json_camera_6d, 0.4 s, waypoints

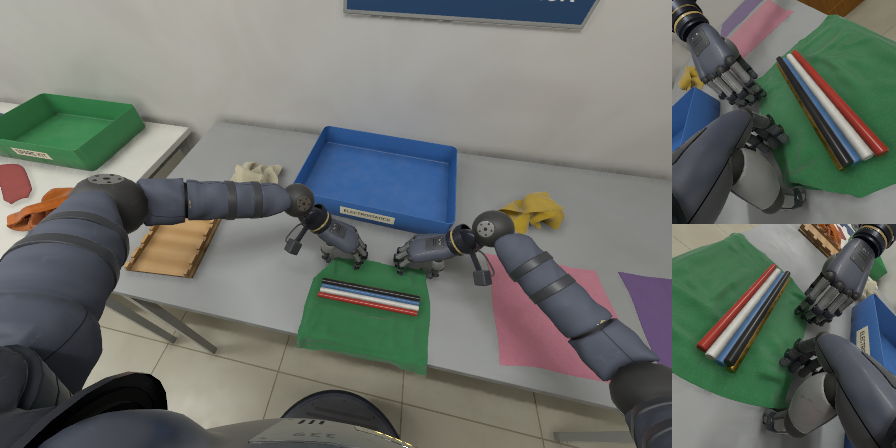R 205 124 694, 0 62 78, -98 -17 14, 57, tips 15 11 124, 21 83 126, 4 83 125, -13 84 122, -28 86 109. L 16 99 713, 0 62 79, -98 -17 13, 59, tips 15 -10 124, 21 -83 126, 4 -84 125, -13 -84 122, -28 -87 110. Base. Head 10 52. Camera 641, 0 -61 -79
{"right": {"position": [0.205, 0.124, 0.694], "rotation": [-0.219, 0.766, -0.604, -0.976, -0.169, 0.139], "gripper": 0.057, "thumb": [0.015, 0.011, 0.124], "index": [0.021, 0.083, 0.126], "middle": [0.004, 0.083, 0.125], "ring": [-0.013, 0.084, 0.122], "little": [-0.028, 0.086, 0.109]}, "left": {"position": [0.016, 0.099, 0.713], "rotation": [-0.214, 0.768, -0.603, -0.977, -0.170, 0.130], "gripper": 0.059, "thumb": [0.015, -0.010, 0.124], "index": [0.021, -0.083, 0.126], "middle": [0.004, -0.084, 0.125], "ring": [-0.013, -0.084, 0.122], "little": [-0.028, -0.087, 0.110]}, "base": [0.000, 0.000, 0.000], "head": [0.175, 0.909]}

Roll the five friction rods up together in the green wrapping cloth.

{"right": {"position": [0.204, 0.125, 0.695], "rotation": [-0.219, 0.767, -0.603, -0.976, -0.169, 0.139], "gripper": 0.058, "thumb": [0.015, 0.010, 0.124], "index": [0.021, 0.083, 0.126], "middle": [0.004, 0.083, 0.125], "ring": [-0.013, 0.083, 0.122], "little": [-0.028, 0.086, 0.109]}, "left": {"position": [0.016, 0.100, 0.715], "rotation": [-0.215, 0.769, -0.602, -0.977, -0.171, 0.130], "gripper": 0.059, "thumb": [0.015, -0.010, 0.124], "index": [0.021, -0.083, 0.126], "middle": [0.004, -0.083, 0.125], "ring": [-0.013, -0.084, 0.122], "little": [-0.028, -0.087, 0.110]}, "base": [0.000, 0.000, 0.000], "head": [0.177, 0.909]}
